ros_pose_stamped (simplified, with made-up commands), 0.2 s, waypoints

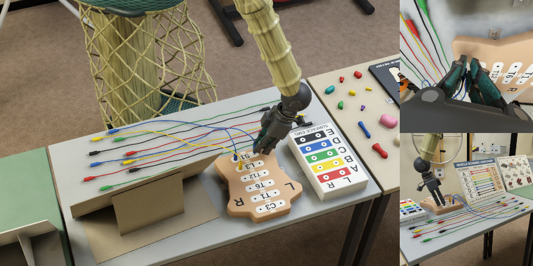R 673 -388 71, -31 -18 -93, 49 -87 1, 11. Camera 1133 -1498 1464, -35 57 -74, 86 50 -2
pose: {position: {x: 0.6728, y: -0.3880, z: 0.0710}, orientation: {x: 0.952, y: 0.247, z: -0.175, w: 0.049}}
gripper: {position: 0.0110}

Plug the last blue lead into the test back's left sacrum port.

pose: {position: {x: 0.6730, y: -0.3883, z: 0.0647}, orientation: {x: 0.952, y: 0.247, z: -0.175, w: 0.050}}
gripper: {position: 0.0000}
